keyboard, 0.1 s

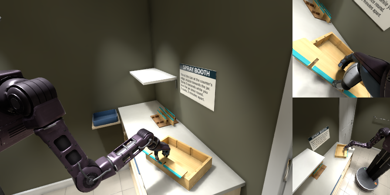R 28 574 662, 1 100 0, 78 -1 62, 40, tips 12 13 105, 20 65 105, 6 67 105, -8 35 47, -18 35 43. Base. Camera 1510, -3 34 94, 100 9 0

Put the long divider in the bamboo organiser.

> f1 x14
